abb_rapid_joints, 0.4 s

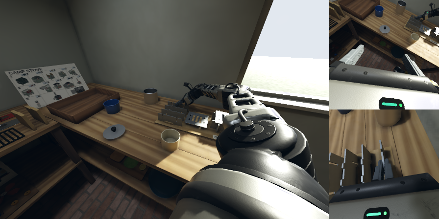R joints 57 79 -77 39 -28 55 -81, 459 -670 818, 72 20 -66, 26 -97 0, 5. L joints 76 50 -28 138 -87 87 30, 342 99 1108, 49 -62 -61, -80 -59 -5, 110. Torso joints 322. Base. Head -51 33. Camera 96 -70 1216, 53 -66 -54, -78 -62 0
T_ROB_R: MoveAbsJ [56.7,78.6,-76.5,38.5,-27.9,54.9,-81.4], vmax, fine, tool0;
T_ROB_R: g_MoveTo 4.7;
T_ROB_L: MoveAbsJ [76.3,50.0,-28.3,137.7,-86.8,87.0,29.7], vmax, fine, tool0;
T_ROB_L: g_MoveTo 110.0;
Set_torso [321.7];
Set_base [0.0,0.0,0.0];
Set_head [-51.3,32.6];

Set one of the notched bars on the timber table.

T_ROB_R: MoveAbsJ [61.6,82.2,-76.0,44.2,-34.5,55.5,-75.0], vmax, fine, tool0;
T_ROB_R: g_MoveTo 0.0;
T_ROB_L: MoveAbsJ [76.2,50.2,-28.2,137.7,-86.8,87.0,29.6], vmax, fine, tool0;
Set_base [-0.2,0.1,0.0];
